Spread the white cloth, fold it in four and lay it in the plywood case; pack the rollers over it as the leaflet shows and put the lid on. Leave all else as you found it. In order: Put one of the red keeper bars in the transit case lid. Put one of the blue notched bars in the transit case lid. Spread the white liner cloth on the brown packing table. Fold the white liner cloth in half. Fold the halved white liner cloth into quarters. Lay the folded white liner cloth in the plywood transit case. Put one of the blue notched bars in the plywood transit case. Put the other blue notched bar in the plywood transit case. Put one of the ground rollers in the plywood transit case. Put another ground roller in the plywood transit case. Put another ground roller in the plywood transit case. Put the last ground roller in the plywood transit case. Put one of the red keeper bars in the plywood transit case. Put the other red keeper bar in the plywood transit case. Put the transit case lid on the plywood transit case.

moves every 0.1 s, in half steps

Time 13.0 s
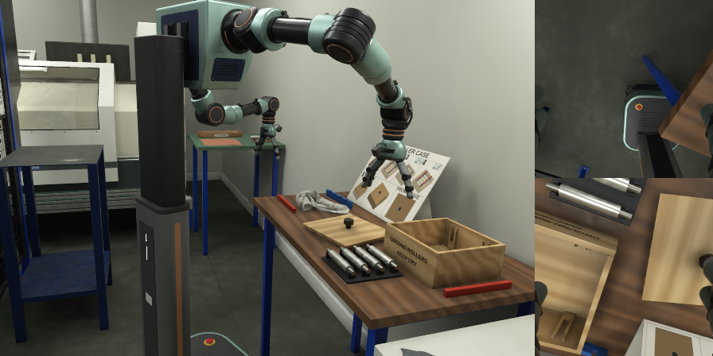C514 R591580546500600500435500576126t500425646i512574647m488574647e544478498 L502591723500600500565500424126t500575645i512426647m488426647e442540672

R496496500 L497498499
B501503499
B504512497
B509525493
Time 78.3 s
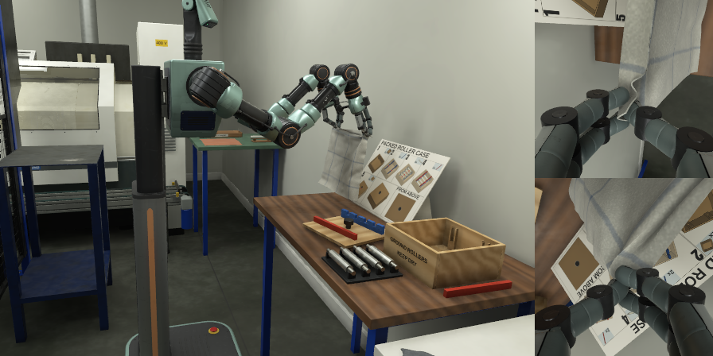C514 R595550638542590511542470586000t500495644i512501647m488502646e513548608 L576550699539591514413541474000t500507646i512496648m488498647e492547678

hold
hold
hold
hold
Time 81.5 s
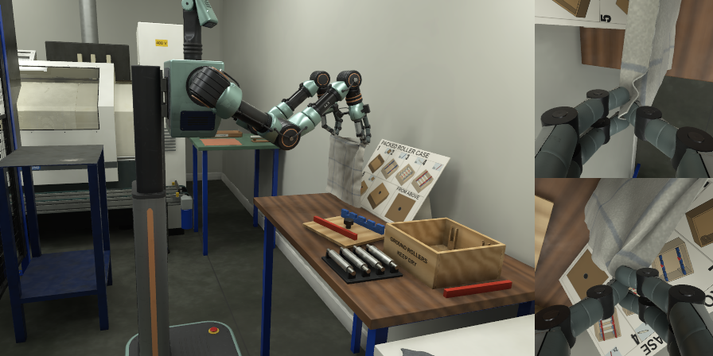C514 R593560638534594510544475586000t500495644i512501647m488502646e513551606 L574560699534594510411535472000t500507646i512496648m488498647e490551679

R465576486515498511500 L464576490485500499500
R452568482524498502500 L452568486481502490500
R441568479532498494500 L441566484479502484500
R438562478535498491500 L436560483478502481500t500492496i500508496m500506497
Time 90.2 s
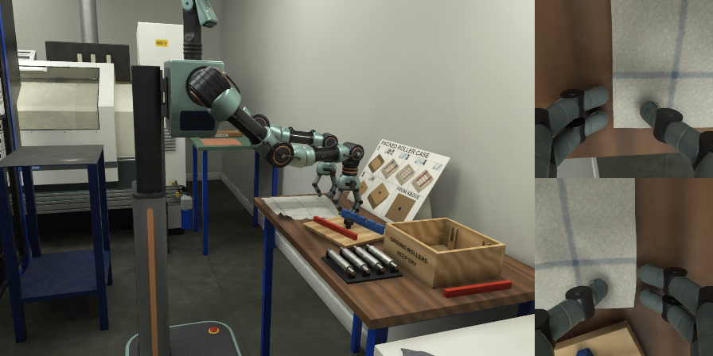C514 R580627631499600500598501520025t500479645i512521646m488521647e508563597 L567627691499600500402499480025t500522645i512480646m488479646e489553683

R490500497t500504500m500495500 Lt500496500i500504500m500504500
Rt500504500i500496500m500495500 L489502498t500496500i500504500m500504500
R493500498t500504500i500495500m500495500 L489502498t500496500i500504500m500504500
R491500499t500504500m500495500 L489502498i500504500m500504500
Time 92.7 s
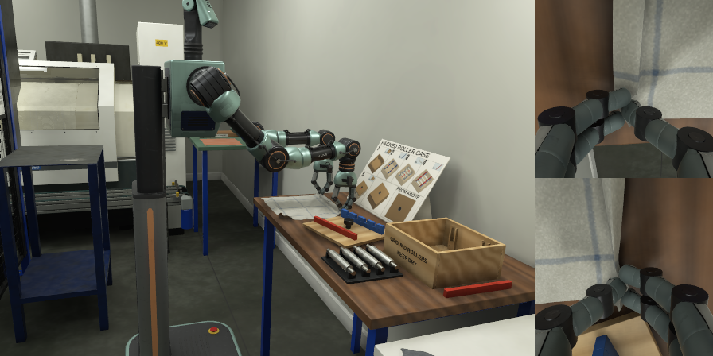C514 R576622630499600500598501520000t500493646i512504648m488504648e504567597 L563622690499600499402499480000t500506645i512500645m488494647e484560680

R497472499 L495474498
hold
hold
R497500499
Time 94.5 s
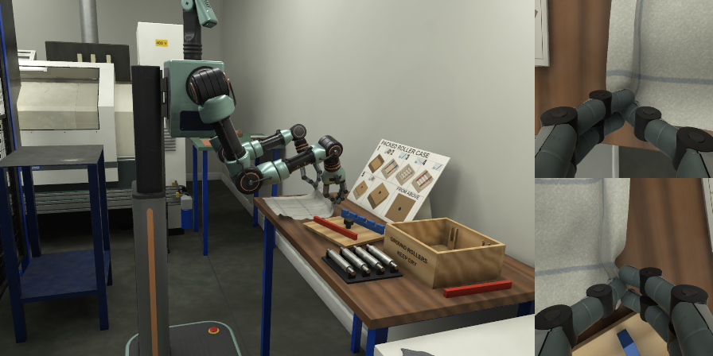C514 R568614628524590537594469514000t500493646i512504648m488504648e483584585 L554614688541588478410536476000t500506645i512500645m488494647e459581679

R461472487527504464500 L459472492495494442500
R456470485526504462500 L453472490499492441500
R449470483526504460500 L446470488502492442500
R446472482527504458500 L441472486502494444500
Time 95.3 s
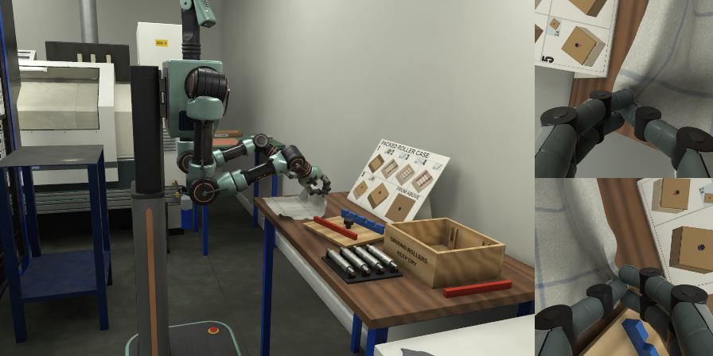C514 R556605624556562555575434498000t500493646i512504648m488504648e449591573 L542605685582554482443577472000t500506645i512500645m488494647e421591670

hold
hold
L495496498
R495498498 L495496498
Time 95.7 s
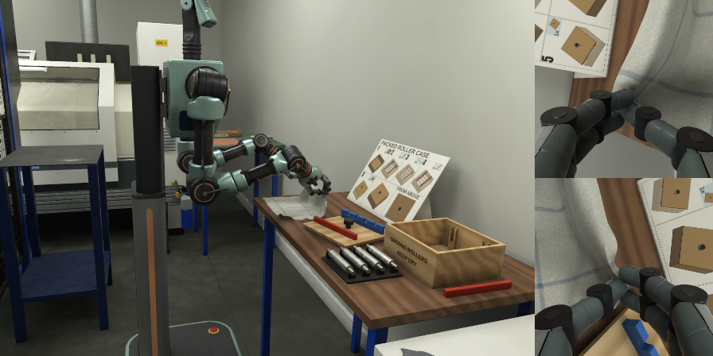C514 R556605624556562555575434498000t500493646i512504648m488504648e449591573 L541605685582554482443577472000t500506645i512500645m488494647e420591670

hold
hold
hold
hold
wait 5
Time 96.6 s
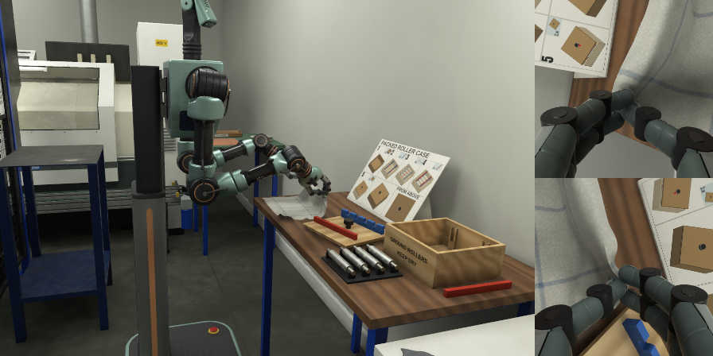C514 R555605624556562555575434498000t500493646i512504648m488504648e449591573 L541605685582554482443577472000t500506645i512500645m488494647e420591670

R469496490513500484500 L467494493496500491500
R437494479527502469500 L435492486495500481500
R412500471529502468500 L411500480494500479500
R410512472521502475500 L410512476497500480500
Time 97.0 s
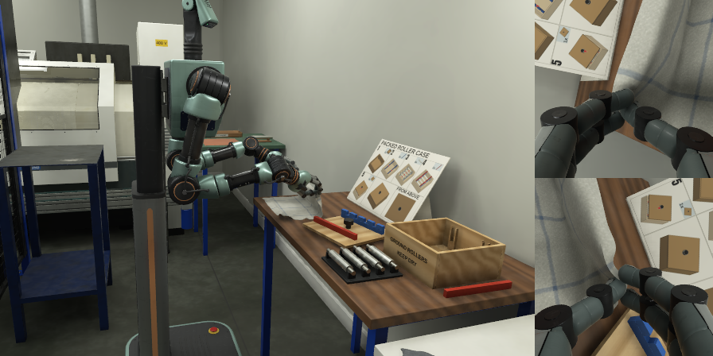C514 R548605621564548561566425490000t500493646i512504648m488504648e431587564 L533604683586547481449581470000t500506645i512500645m488494647e405589668

R420530475513502484500 L419532479497500482500
R430544479508500493500 L428544480500498483500
R434552482 L431554481501498485500
R437552481 L435556482501496487500
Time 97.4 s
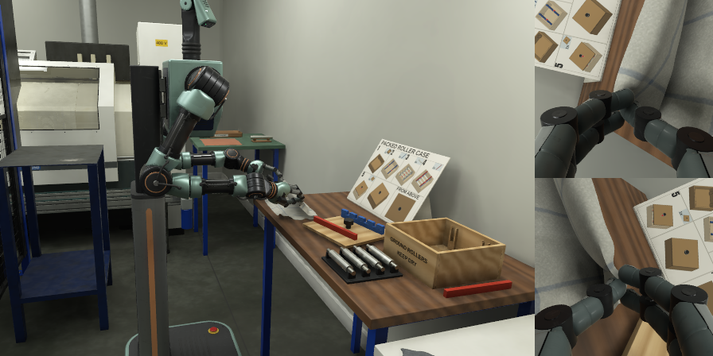C514 R529613616568536564558421483000t500493646i512504648m488504648e414579557 L514612678592534481462587468000t500506645i512500645m488494647e386582664

R444550482 L443552485503498497500
R457542488 L455540489502500506500
R477524496 L478522493502500506500
L495508498
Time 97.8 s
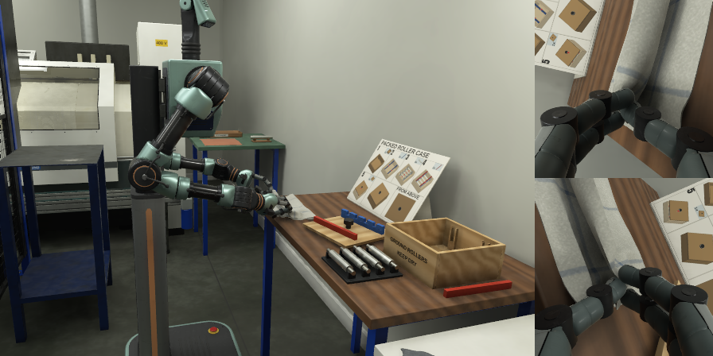C514 R520621613568536564558421483000t500493646i512504648m488504648e408575555 L505621676592534483462587469000t500506645i512500645m488494647e379578662

R502500499
hold
hold
hold
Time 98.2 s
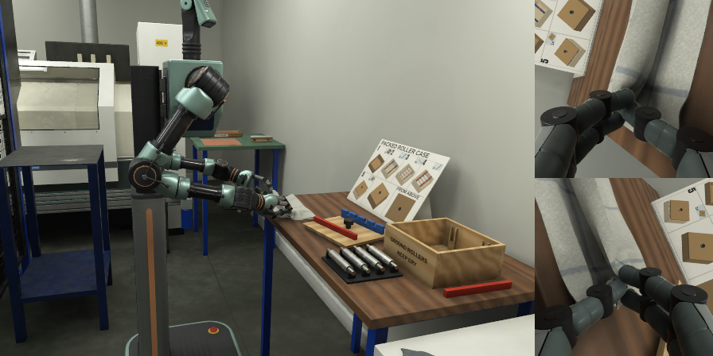C514 R520621613568536564558421483000t500493646i512504648m488504648e408575555 L505621676592535483462587469000t500506645i512500645m488494647e379578662

R501500502 L502498499
R503500503 L504500500
R503500503
L503500501
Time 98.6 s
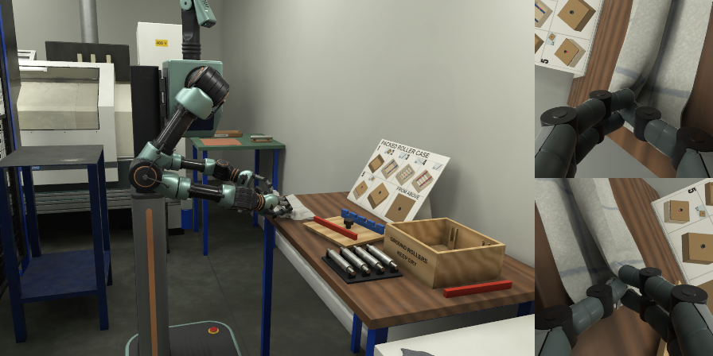C514 R521621614568536564558421483000t500493646i512504648m488504648e409575556 L506622676592535483462587469000t500506645i512500645m488494647e380578662

hold
R500498500
hold
hold
hold
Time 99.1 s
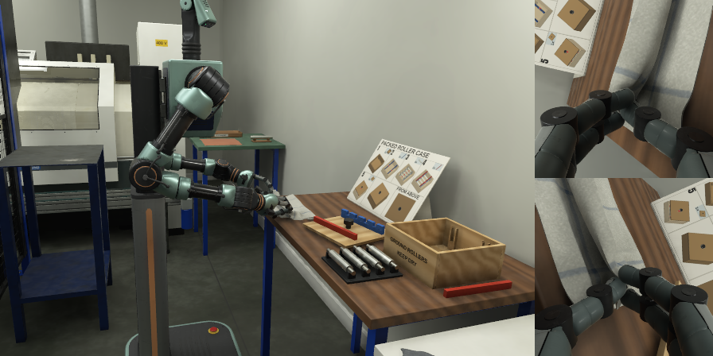C514 R521621614568536564558421483000t500493646i512504648m488504648e409575556 L506622676592535483462587469000t500506645i512500645m488494647e380578662

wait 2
Rt500513494i500490495m500490495 Lt500490495i500503498m500510495
Rt500503496i500500497m500500497 Lt500500498i500494500m500501497
Rt500491499i500511499m500511499 Lt500511500i500484502m500491499
Rt500487499i500515499m500515499 Lt500514501i500482502m500488500
Rt500486501i500515500m500514500 Lt500513502m500488501
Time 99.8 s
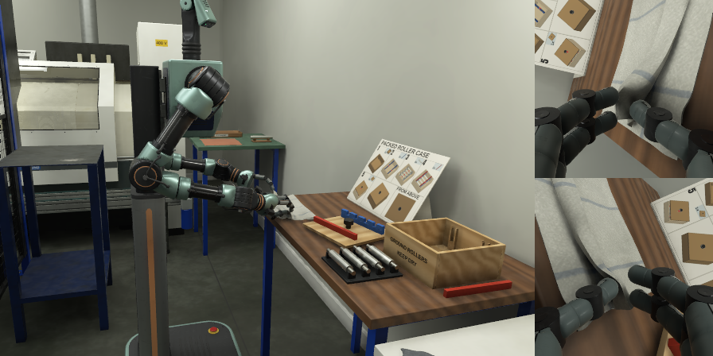C514 R521621614568536564558421483013t500484645i512514646m488514646e409575556 L506622676592535483462587469014t500516645i512485646m488485646e380578662

Rt500493500i500508500m500508500 Lm500494501
Rt500498500m500503500 Lt500502500m500498500
hold
hold
Ri500499500
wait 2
R470498477 L470498500
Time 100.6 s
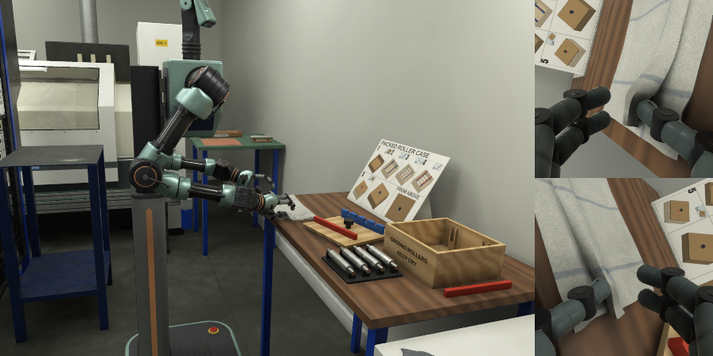C514 R521621614568536564558421483022t500480645i512519646m488519646e409575556 L506622676592535483462587469021t500520646i512481647m488481647e380578662

R443492455 L441492503t500504500i500496500m500496500
R443468457 L429470503t500505500i500495500m500495500
R467446474 L441446503500500500500
R488458490 L471430502
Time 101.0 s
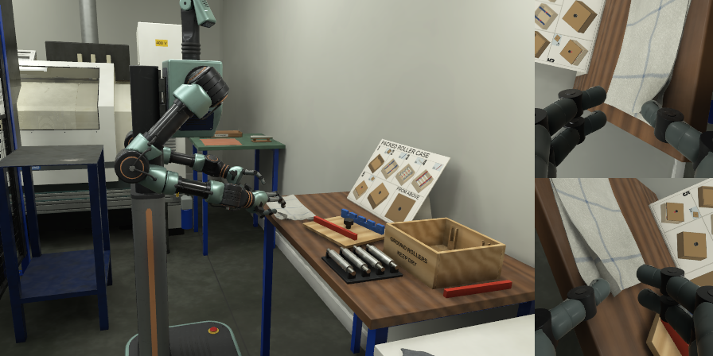C514 R511615606568536564558421483022t500480645i512519646m488519646e401567545 L493616676592535483461587470029t500524646i512477647m488477647e367570666

R499484498 L496430501t500501500
L507456502
hold
hold
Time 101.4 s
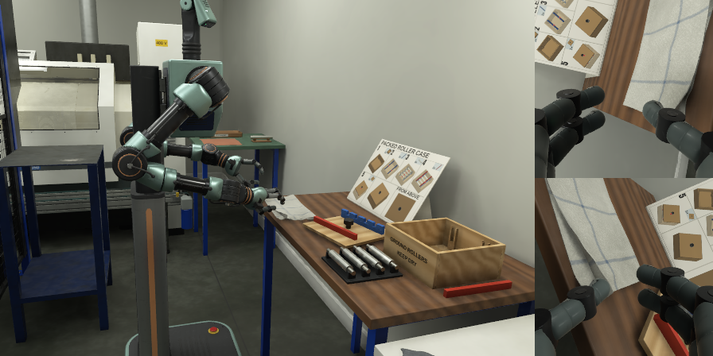C514 R511614606568536564559421483022t500480645i512519646m488519646e401565544 L493606677592535483461587469031t500525646i512476647m488476647e364567666

L500498500
hold
hold
hold
L502502499
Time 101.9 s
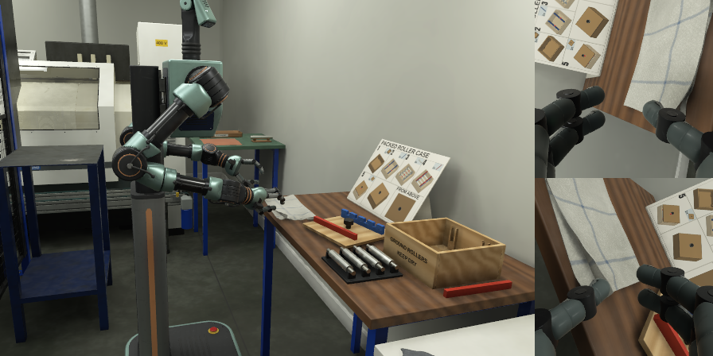C514 R511613606568536564558421483022t500480645i512519646m488519646e401565544 L493606677592535483461587469031t500525646i512476647m488476647e364567666

R502500499
L503500501
hold
hold
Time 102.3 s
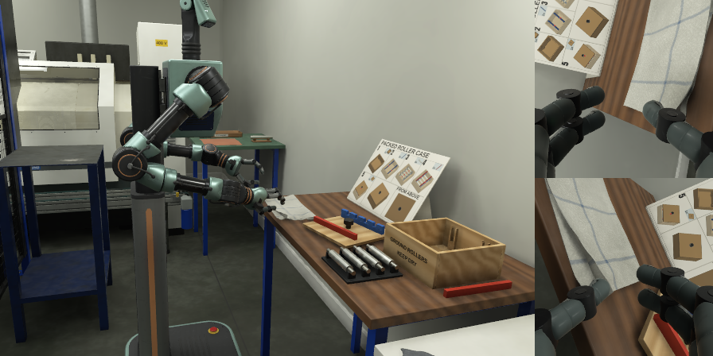C514 R511614606568536564558421483022t500480645i512519646m488519646e401566544 L493606677592535483461587469031t500525646i512476647m488476647e365568666

hold
R500496500 L500496500
R500488500e497488503 L500488500e500488500
R500474500e500474504 L502474499e502474499
R501462502e499462503 L502462499e502462499
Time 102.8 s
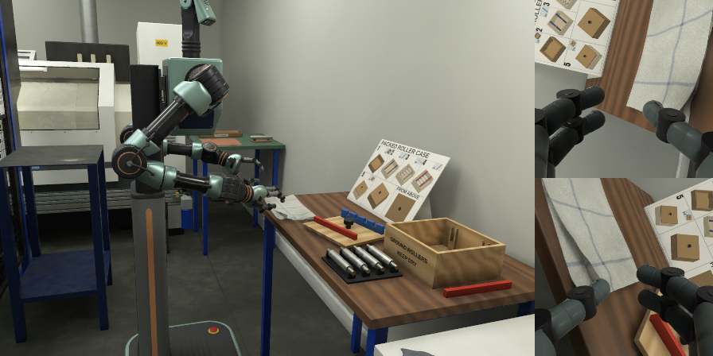C514 R511611606568536564558421483022t500480645i512519646m488519646e401563544 L493603677592535483461587469031t500525646i512476647m488476647e365565666

R503452501e498456501 L500452500e500456500
R502446499e497454499 L500446500e496454501
R500450500e497454499 L500450500e499456503
R500456500e498458501 L502456499e501458502
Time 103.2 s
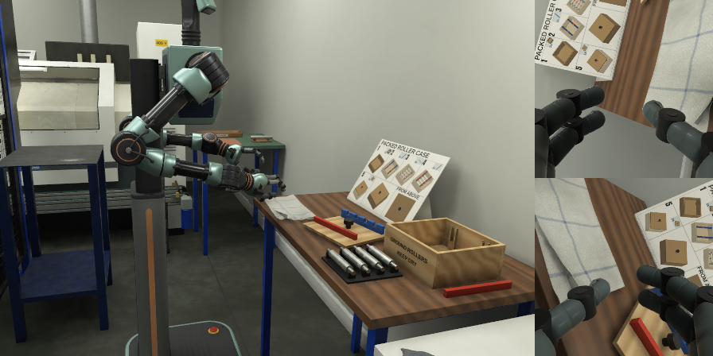C514 R511600606568536564558421483022t500480645i512519646m488519646e400553544 L493593677592535483461587469031t500525646i512476647m488476647e364555666

R502460499e501460502 L502460499e500460500
R502458499e500458500 L503458501e500458500
R502456499e499456503 L501456502e499456503
R500454500e499456503 L500454500e499456503
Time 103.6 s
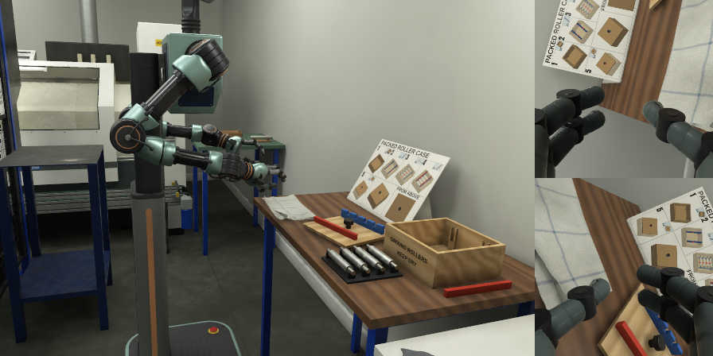C514 R511591606568536564558421483022t500480645i512519646m488519646e400544544 L493584677592535483461587469031t500525646i512476647m488476647e365547666

R500456500e499458503 L500456500e500458500
R500460500e499460503 L500460500e500460500
R502462499e501462502 L500462500e501462502
R503460501e501460502 L502460499e501460502
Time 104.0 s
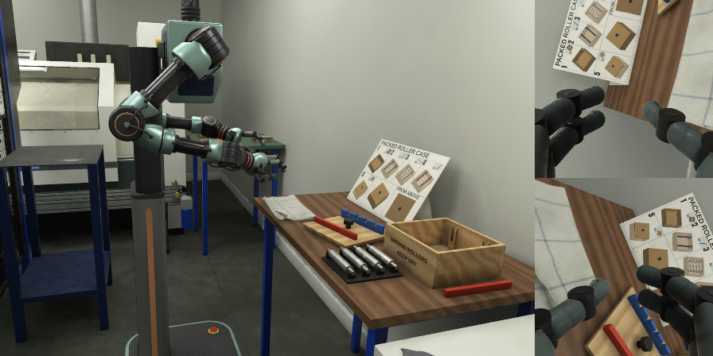C514 R511583606568536564558421483022t500480645i512519646m488519646e400536544 L493575677592535483461587469031t500525646i512476647m488476647e364538666

R503458501e501458502 L502458499e500458500
R500466500e501460504 L503466501e502460499
R500478500e501468504 L501478502e503468501
R500490500 L500490500
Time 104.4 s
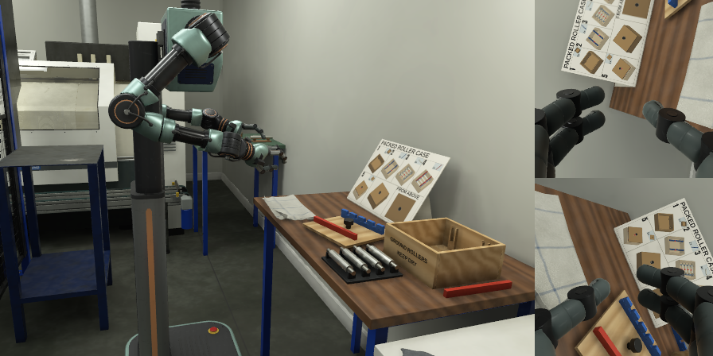C514 R511575606568536564558421483022t500480645i512519646m488519646e401527544 L493568677592535483461587469031t500525646i512476647m488476647e365530666

hold
hold
hold
hold
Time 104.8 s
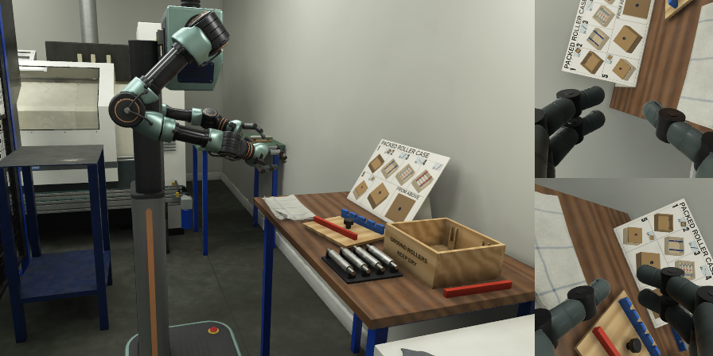C514 R511575606568536564558421483022t500480645i512519646m488519646e401527544 L493568677592535483461587469031t500525646i512476647m488476647e365529666

B501498497
B504491486
B508481472
L507498495 B512471458
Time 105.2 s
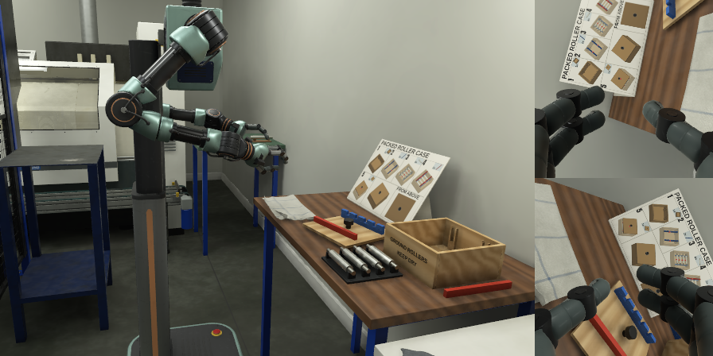C514 R513575598571536560557420480022t500480645i512519646m488519646e400527542 L499568670591535478460587471031t500525646i512476647m488476647e369529665

B516462445
B518456435
B519452429
B519450427
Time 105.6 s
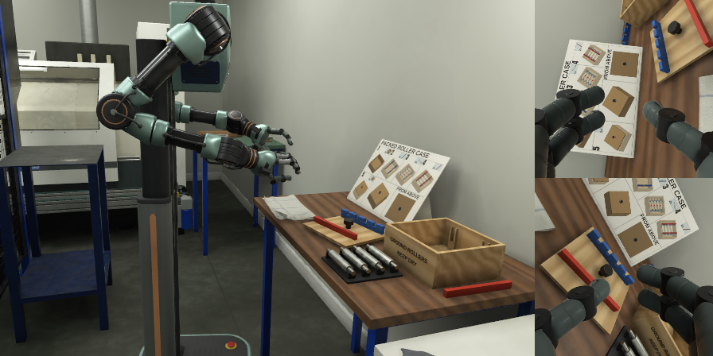C514 R521575562582536545552421469022t500480645i512519646m488519646e399527531 L522568635585535461455587480031t500525646i512476647m488476647e391529658

B518450428
B517453432
B516459438
B514464446
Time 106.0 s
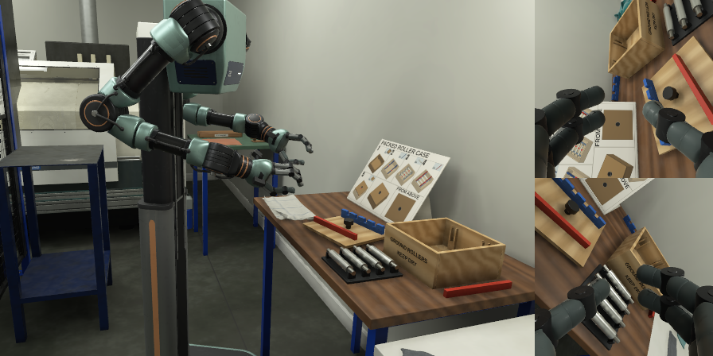C514 R520575527589536529545421459022t500480645i512519646m488519646e394527521 L534568599576535445452587489031t500525646i512476647m488476647e412529647

B511473459
B507483473
B503493489
hold
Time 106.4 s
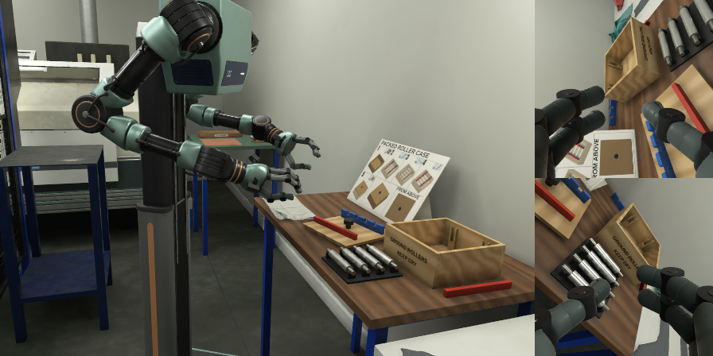C514 R518575515590536523543421456022t500480645i512519646m488519646e392527517 L538568586572535440451587493031t500525646i512476647m488476647e420529641

hold
hold
hold
hold
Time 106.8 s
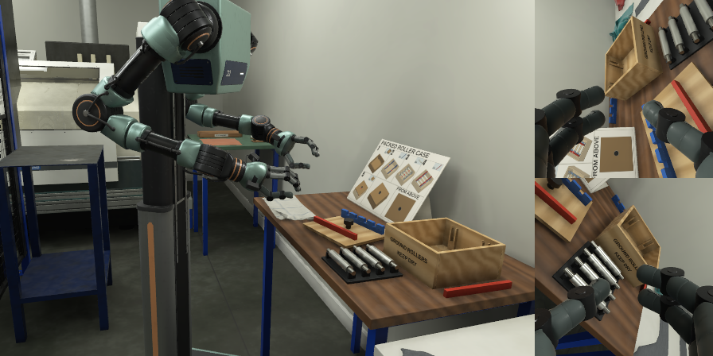C514 R518575517591536523542421457022t500480645i512519646m488519646e392527517 L537568588572535440451587492031t500525646i512476647m488476647e420529641

L499520509521506505500
L495542527542514510500
L496554540552518513500
L495558544554520514500
